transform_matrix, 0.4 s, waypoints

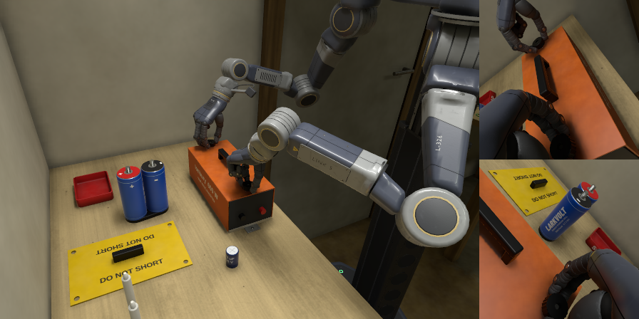R 499 -183 125, 0 -1 -100, 83 56 -1, 24, tips 16 28 124, 24 66 125, 7 67 125, -10 41 58, -21 40 53. L 420 61 126, 0 1 -100, -41 91 1, 24, tips 14 -28 124, 24 -66 125, 6 -67 125, -10 -41 58, -21 -40 52. Base. Camera 563 734 611, -15 -85 -51, -99 16 3
right matrix: -0.564 0.826 -0.005 0.499 0.826 0.564 -0.011 -0.183 -0.007 -0.010 -1.000 0.125; gripper: 0.024; thumb: 0.016 0.028 0.124; index: 0.024 0.066 0.125; middle: 0.007 0.067 0.125; ring: -0.010 0.041 0.058; little: -0.021 0.040 0.053
left matrix: -0.914 -0.405 0.001 0.420 -0.405 0.914 0.008 0.061 -0.004 0.007 -1.000 0.126; gripper: 0.024; thumb: 0.014 -0.028 0.124; index: 0.024 -0.066 0.125; middle: 0.006 -0.067 0.125; ring: -0.010 -0.041 0.058; little: -0.021 -0.040 0.052
base: 0.000 0.000 0.000

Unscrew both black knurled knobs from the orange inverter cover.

right matrix: -0.994 0.111 -0.003 0.499 0.111 0.994 -0.003 -0.183 0.002 -0.004 -1.000 0.126; gripper: 0.008; thumb: 0.017 0.054 0.114; index: 0.022 0.053 0.121; middle: 0.005 0.054 0.120; ring: -0.011 0.042 0.057; little: -0.021 0.041 0.051
left matrix: -0.283 -0.959 0.001 0.422 -0.959 0.283 -0.001 0.060 0.001 -0.002 -1.000 0.127; gripper: 0.009; thumb: 0.017 -0.048 0.118; index: 0.022 -0.056 0.122; middle: 0.006 -0.056 0.121; ring: -0.010 -0.041 0.057; little: -0.021 -0.041 0.052
